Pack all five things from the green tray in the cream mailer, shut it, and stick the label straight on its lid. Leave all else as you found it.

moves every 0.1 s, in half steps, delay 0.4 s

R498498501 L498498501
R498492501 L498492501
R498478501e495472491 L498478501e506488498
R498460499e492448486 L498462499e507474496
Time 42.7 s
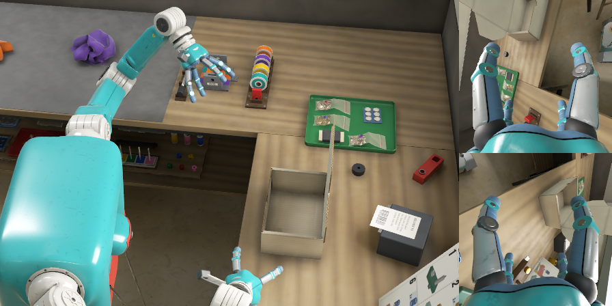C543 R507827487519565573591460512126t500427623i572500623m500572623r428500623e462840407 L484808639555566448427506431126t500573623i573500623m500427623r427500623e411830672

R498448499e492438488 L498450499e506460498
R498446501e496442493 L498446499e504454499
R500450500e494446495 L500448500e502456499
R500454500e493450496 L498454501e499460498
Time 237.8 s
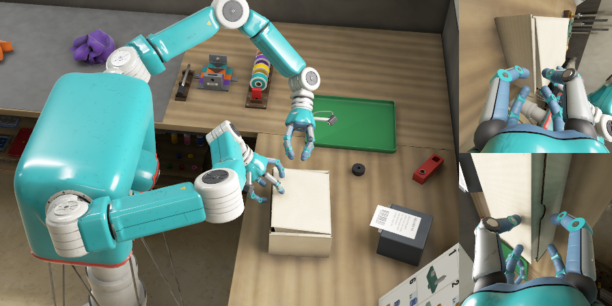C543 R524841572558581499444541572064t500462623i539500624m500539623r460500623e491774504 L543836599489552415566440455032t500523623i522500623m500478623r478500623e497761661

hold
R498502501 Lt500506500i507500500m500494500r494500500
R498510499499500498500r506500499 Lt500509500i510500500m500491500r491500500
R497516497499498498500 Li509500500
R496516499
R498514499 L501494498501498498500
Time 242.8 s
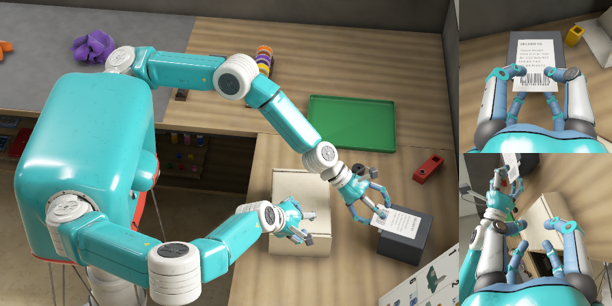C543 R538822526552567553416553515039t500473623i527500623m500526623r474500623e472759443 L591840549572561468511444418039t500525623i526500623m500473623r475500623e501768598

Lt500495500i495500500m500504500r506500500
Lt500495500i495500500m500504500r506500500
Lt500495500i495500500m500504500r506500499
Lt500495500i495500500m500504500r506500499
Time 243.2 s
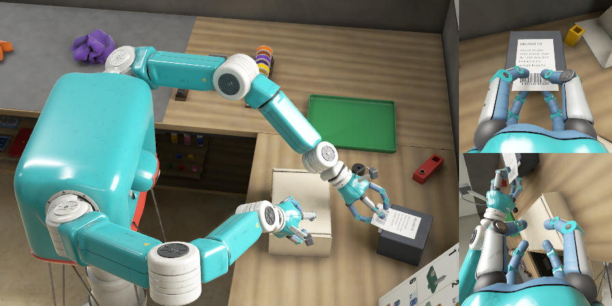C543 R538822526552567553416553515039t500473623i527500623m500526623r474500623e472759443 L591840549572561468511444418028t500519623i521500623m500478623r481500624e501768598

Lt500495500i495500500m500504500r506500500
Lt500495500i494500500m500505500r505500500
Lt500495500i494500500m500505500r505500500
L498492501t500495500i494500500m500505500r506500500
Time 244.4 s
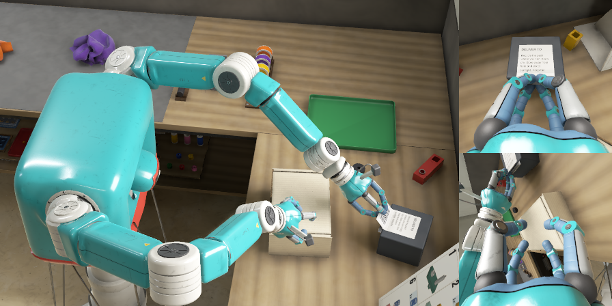C543 R538822526552567553416553515039t500473623i527500623m500526623r474500623e472758443 L593835549572561469512444418005t500510623i508500625m500491624r491500624e502767601

L512438497t500492496i484500491m500512493r514500492
L498436499500498500500i485500491
L464452504499494498500m500513492
L432474517499488498500t500492495i484500490e469398509
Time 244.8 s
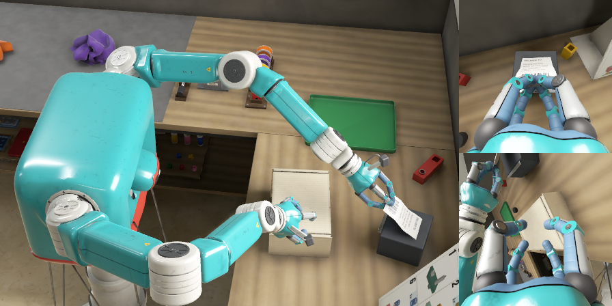C543 R538822526552567553416553515039t500473623i527500623m500526623r474500623e472759443 L596825547572562468512444418001t500507622i505500623m500493622r493500623e504769606

L410490528500484500500t500491495i483500490m501514491e468404518
L403498530501484502500t500490494i482500488m501516490r515500491e477430536
L400502527499484502500t500489493i480500486m501518488r517500489e485452550
L397502525498482501500t500488493i479500486m501518488r518500489e484460538
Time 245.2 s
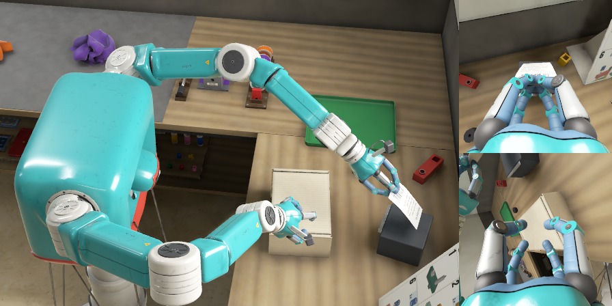C543 R538822526552567553416553515039t500473623i527500623m500526623r474500623e472758443 L593814547573561470514444418001t500507622i506500623m500493622r493500623e500755607

L395504524500482500500m501518488e479460521
L395506524500484500500m501518488e477462509
L397506525500484500500i479499486m501518488e478468504
L401508526501484502500i479499486m501518488e480474497
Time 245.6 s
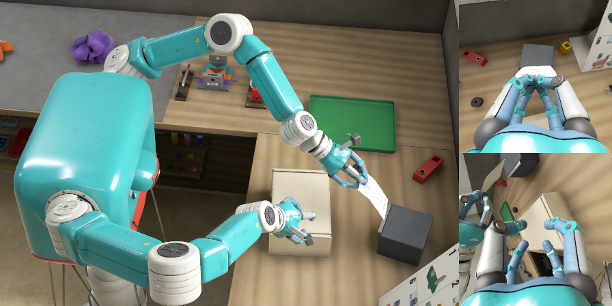C543 R538822526552567553416553515039t500473623i527500623m500526623r474500623e472758443 L573814554576561479523444421001t500507622i505500623m500493622r494500623e496742616

L421506521501486502500i479499486m501518488e483480492
L446504514500490500500i479499486m502518488r518499489
L469502507i479499486m502518488r518499489
L488500503501498502500i479499486m502518488r518499489
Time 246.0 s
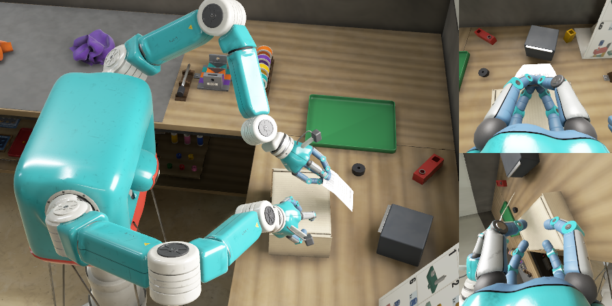C543 R538822526552567553416553515039t500473623i527500623m500526623r474500623e472758443 L551816559578561489533444424000t500507622i505500623m500493622r494500623e491735617

Li479499486m502518488r518499489
Li479499486m502518488r518499489
Li479499486m502518488r518499488
L491506498504502499500i479499486m502518488r518499488
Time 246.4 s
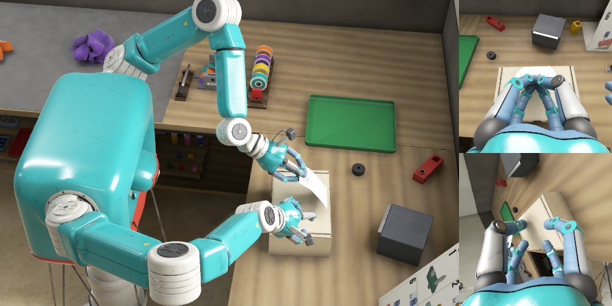C543 R538822526552567553416553515039t500473623i527500623m500526623r474500623e472758443 L540817562579561493537444426000t500507622i505500623m500493622r494500623e489733616

L485518498508504500500i479499486m502518488r518499488
R505500511502492499500 L481526499508502500500i479499486m503518488r517499489
R514504525502482499500 L481530499i479499486m503518488r517498489
R523506535501476498500 L484528501498498499500i479498486m503518488r517498489
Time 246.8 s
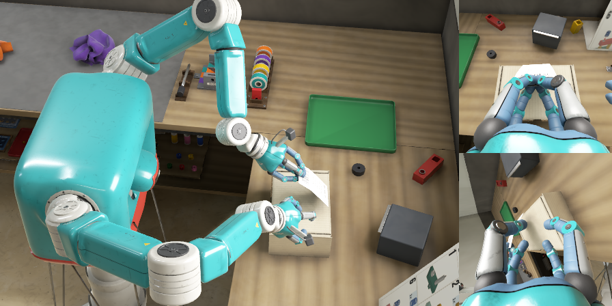C543 R538822526552567553416553515039t500473623i527500623m500526623r474500623e472758443 L541817562578562494538444426000t500507622i505500623m500493622r494500623e489734615

R529506542501472498500e532548518 L482526501i479498486m503518488r517498489e508514485
R530508546501468498500 L477526500498498501500i479498486m503518488r517498489e506514484
R530510547501464498500 L477528500498498501500i479498486m503518488r517498489e508518485
R529512558503464497500 L480528502496498501500i479498486m503518488r517498489e511522488
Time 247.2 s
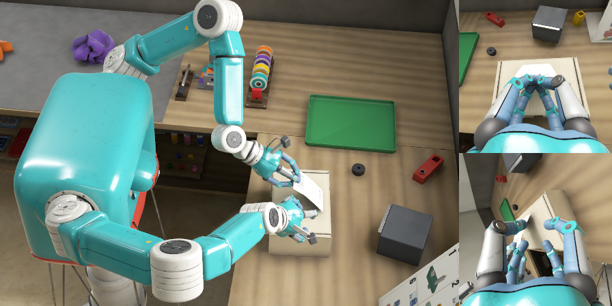C543 R540823530547567558415553509039t500473623i527500623m500526623r474500623e475758447 L537823562579562495537447423000t500507622i505500623m500493622r494500623e491737612

R527518573503470497500 L482526503496498499500i479498486m503518488r517498489e511520488
R519526582501478498500e537570571 L484526501496498499500i479498486m504518488r517498489
R511530582 L488524501i479498486m504518488r517498489
R506534571500498500500 L494518500i479498486m504518488r517498489
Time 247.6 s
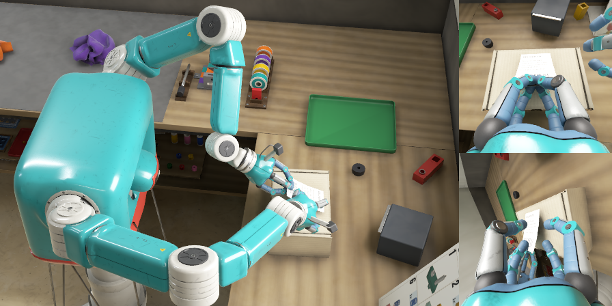C543 R547826540533565568416554489039t500473623i527500623m500526623r474500623e483777452 L533830562579561495538446425000t500507622i505500623m500493622r494500623e493741609

R503532553 Li479498486m504518488r517498489
R500530529 Li479498486m504518488r517498489
R499526511 Li479498486m504518488r517498489
R499518502 Li479498486m504518488r517498489
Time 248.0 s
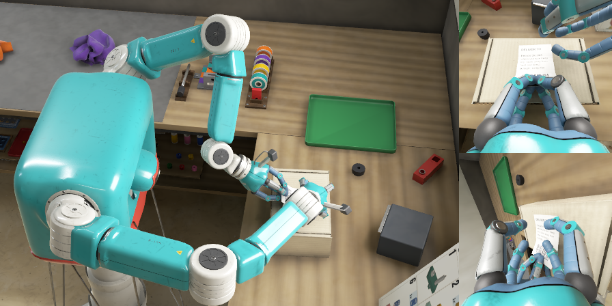C543 R551832557524564573419554479039t500473623i527500623m500526623r474500623e490788467 L530836562579561494539444427000t500507622i505500623m500493622r494500623e495745607

Rm500501500 Li479498485m504518488r517498489
Li479498485m505518488r517498489
Ri503500501m500503501 Li478498485m505518488r517498489
Ri504500501 Li479498485m505518488r517498489
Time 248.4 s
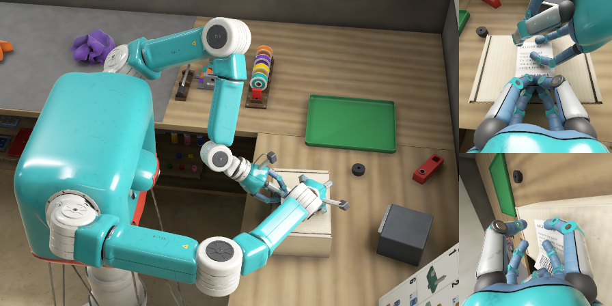C543 R551838563524564573419554479039t500473623i525500623m500525623r474500623e491791470 L530836562579561495539444427000t500507622i505500623m500493622r494500623e495745607

Ri505500502m500504501 Li479498485m505518488r517498489
Li479498485m505518488r517497489
Ri506500502m500505501 Li478498485m505518488r517497489
Li478498485m505518487r517497489
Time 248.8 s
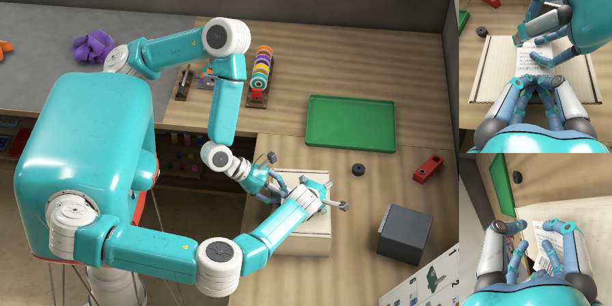C543 R551838563524564573419554479038t500473623i524500622m500524622r474500623e491791470 L530836562579561495539444427000t500507622i505500623m500493622r494500623e495745607

Ri507500502m500506502 Li478498485m505518488r517497489
Lt500490494i480498487m502516489r515498490
Ri508500502 Lt500495497i491499495m502508496r507499496
Rm500507502 Lt500501500i501500500m500499500r499500500
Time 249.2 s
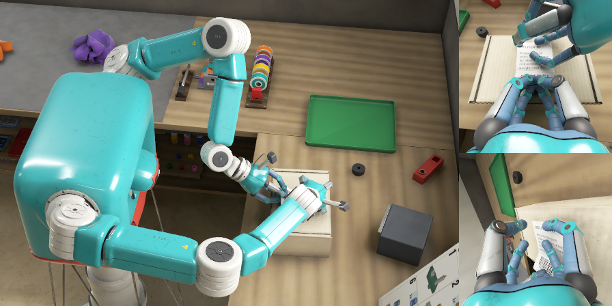C543 R551838563524564573419554479038t500473623i524500622m500525622r474500623e491791470 L530836562579561495539444427000t500507622i505500623m500493622r494500623e495745607

Ri509500503 Lt500502500i502500500m500498500r498500500
Rm500508502 Lt500503500i503500500m500497500r497500500
Ri510500503 Lt500503500i503500500m500497500r496500500
Lt500509500i512500499m500490500r488500500
Ri511500503m500509502 Lt500517500i520500499m500480499r478500499
Lt500514501i517500500m500484500r476500499
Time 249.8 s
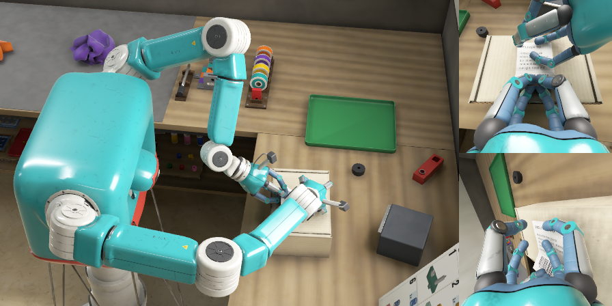C543 R551838563524564573419555479038t500473623i524500622m500525623r474500623e491791470 L530836562579561495539444427005t500509623i508500624m500491623r492500623e495745607

Ri512500502m500509502 Lm500490501r477500499
Lt500503500r482500499
R500510500m500508502
Ri510500502 Lt500501500
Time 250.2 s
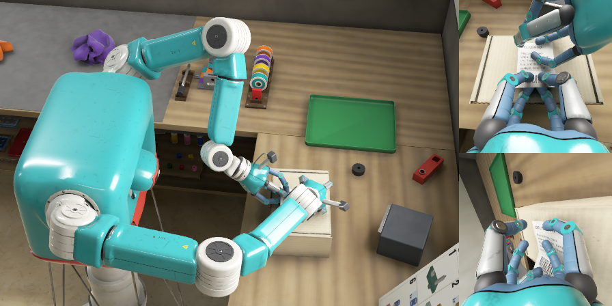C543 R551838563524564573419555479039t500473623i525500623m500525623r474500623e491791470 L531836562579561495539444427020t500517623i516500623m500483623r486500622e495745607

Rm500507502 Lr491500502
L494498495
Lr492500503
L497496497r493500503
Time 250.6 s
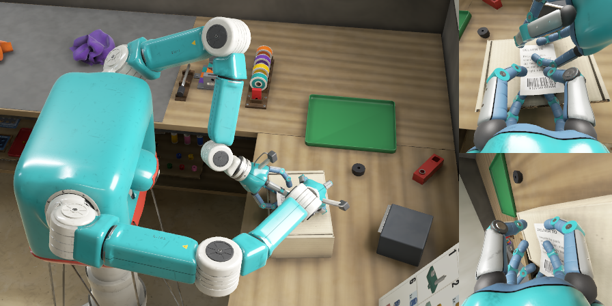C543 R551838563524564573419554479041t500473623i527500623m500527623r474500623e491791470 L531836563579561495539444427039t500526623i527500623m500473623r471500620e495745607

L497496497r494500503
Ri509500502m500506502 Lr495500503
L499496496r497500503
Lr498500502
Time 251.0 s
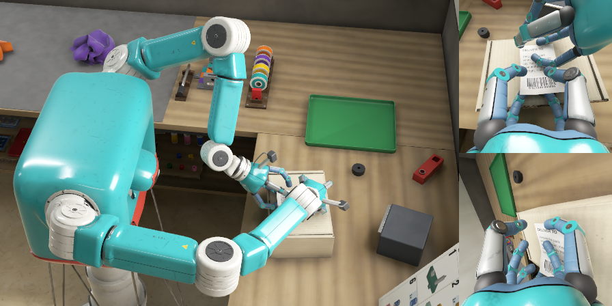C543 R551838563524564573419554479041t500473623i527500623m500527623r474500623e491791470 L530836562579561495539444427040t500527623i527500623m500473623r470500622e495745607

L501496498
L502496499r502500500
L502494501r503500500
Lr505500499
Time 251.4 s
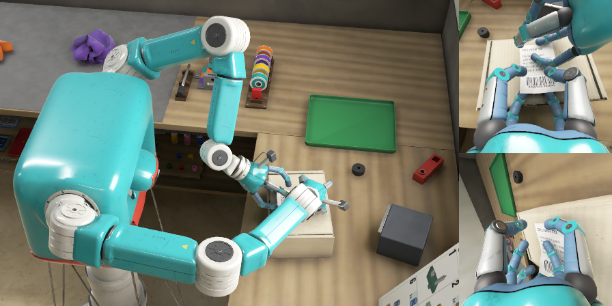C543 R551838563524564573419555479041t500473623i527500623m500527623r474500623e491791471 L530835562579561495539444427040t500527623i527500623m500473623r469500624e495744607

L500496500
Ri508500502m500505502 Lr503500499
L488496501r502500499
L474494505
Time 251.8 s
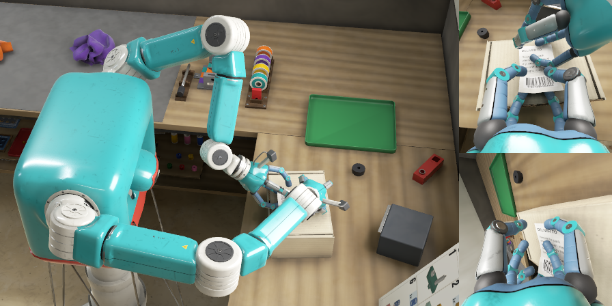C543 R551838563524564573419555479041t500473623i527500623m500527623r474500623e491791471 L530835562579561495539444427040t500527623i527500623m500473623r469500625e495744607

Rm500505502 L464488521
L461482545e490474524
L479474571500510500500e492462565
L503466589501522502500e488458612
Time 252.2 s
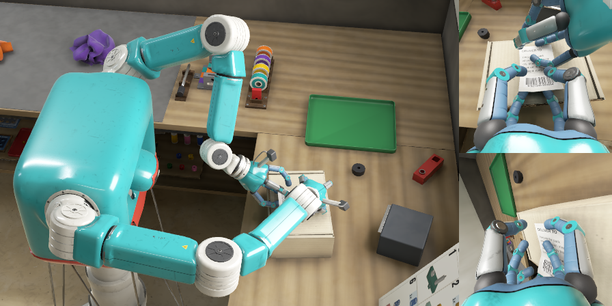C543 R551838563524564573419555479041t500473623i527500623m500527623r474500623e491791471 L529834562579561495539444427040t500527623i527500623m500473623r473500624e494743607

R496498499i507500502 L521462600501530502500e481460649
R492480500 L527460600500536500500e464470671
R475472501m500504501 L528462596500536500500e448492688
R453474503i499500500m500498499e495458474 L527462592500534500500e431520693
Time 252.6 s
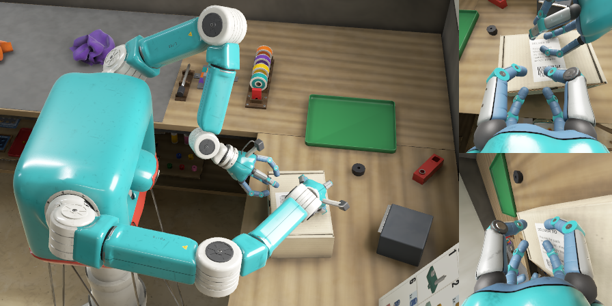C543 R551837563524564573419555479040t500473623i527500623m500527624r474500623e491791471 L523831571579561492536444426040t500527623i527500623m500473623r473500623e493739614

R437484506i495500499m500496498e492454473 L521468579500530500500e426532663
R435492504i494500498m500496498e491456477 L515476558500522500500e438530609
R449506502i495500498m500497499 L509484533500512500500e463520559
R471518500i497500499
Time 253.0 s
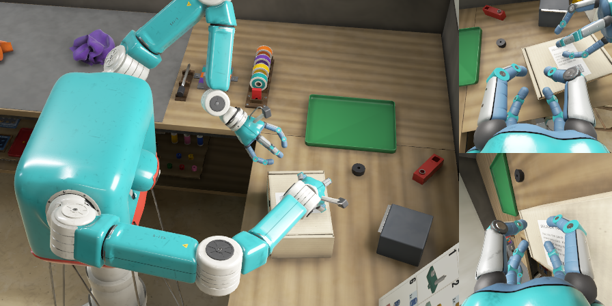C543 R548834563524564573419554479045t500473623i533500625m500531625r474500623e490786467 L529822593573562471515444418040t500527623i527500623m500473623r473500623e481734660

R486524502
R492528500 L500498500500500500500
R496518501
hold
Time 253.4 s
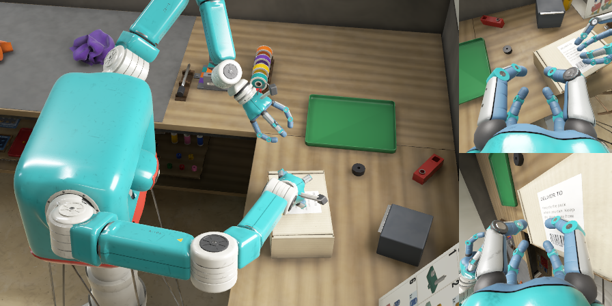C543 R536834564524564573419554479041t500473623i528500623m500527623r474500623e489779464 L532818604569561461503444417040t500527623i527500623m500473623r473500623e472738675

R497494497
R498472492i503500501m500502501
R497450482500502500500i503500501
R493438467499506498500i501500500m500501500e482452468
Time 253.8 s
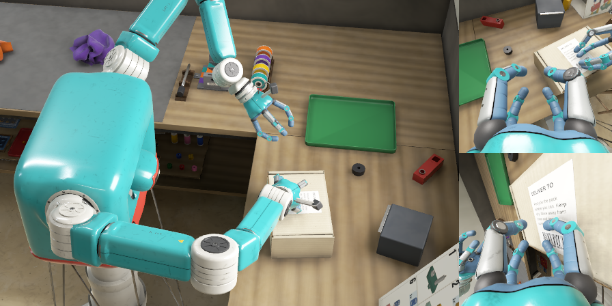C543 R535838564524564573419555480038t500473623i524500622m500525623r474500623e489781465 L532818604569561461503444417040t500527623i527500623m500473623r473500623e472738675

R486444446502512499500e472440454
R484458423502520499500
R480470410502524499500
R479472406502526499500
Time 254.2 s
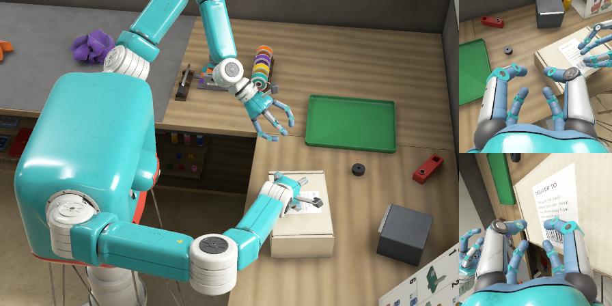C543 R535832561525564572418554480040t500473623i527500623m500526623r474500623e487775460 L532818604569561461503444417040t500527623i527500623m500473623r473500623e472739675

R479472406502526499500
R479472406502526499500
R480476408502526499500
R481476412502526499500
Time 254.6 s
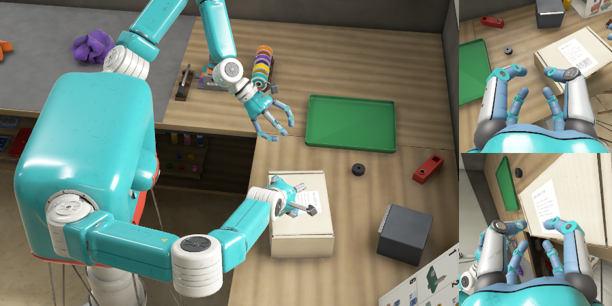C543 R532824544536563569417555493040t500473623i527500623m500527623r474500623e477762447 L532818604569561461503444417040t500527623i527500623m500473623r473500623e472738675

R483478428502520499500
R487484448500514500500
R494490471500508500500
hold
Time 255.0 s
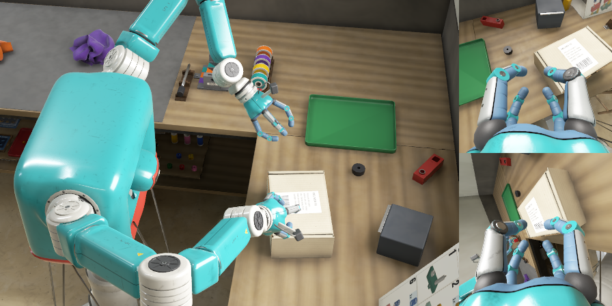C543 R528818524549562561418556510040t500473623i527500623m500527623r474500623e463761432 L532818604569561461503444417040t500527623i527500623m500473623r473500623e472738675

hold
hold
hold
hold
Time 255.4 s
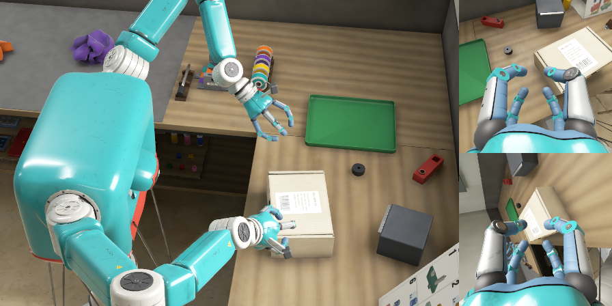C543 R526816514555561557419556518040t500473623i527500623m500527623r474500623e456760428 L532818604569561461503444417040t500527623i527500623m500473623r473500623e472738675

hold
hold
hold
hold
hold
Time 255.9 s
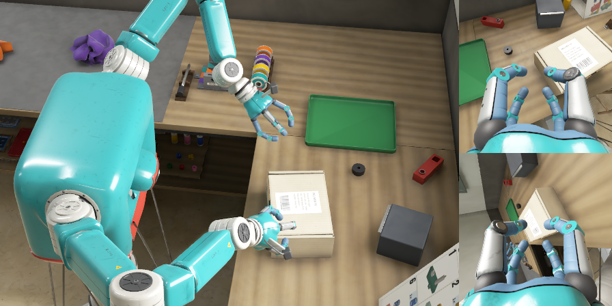C543 R526816514555561557419556518040t500473623i527500623m500527623r474500623e457760428 L532818604569561461503444417040t500527623i527500623m500473623r473500623e472738675

hold
hold
hold
hold
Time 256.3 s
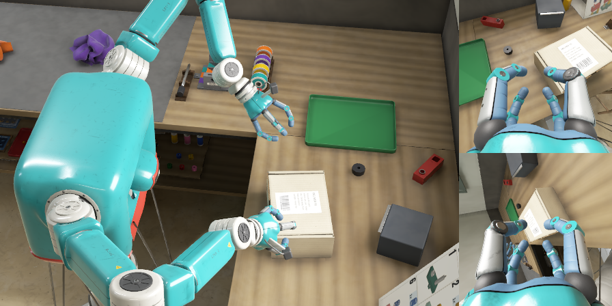C543 R526816514555561557419556518040t500473623i527500623m500527623r474500623e457760428 L532818604569561461503444417040t500527623i527500623m500473623r473500623e472738675

hold
hold
hold
hold
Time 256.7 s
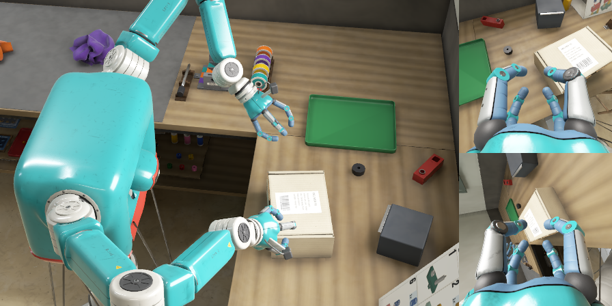C543 R526816514555561557419556518040t500473623i527500623m500527623r474500623e457760428 L532818604569561461503444417040t500527623i527500623m500473623r473500623e472738675

done
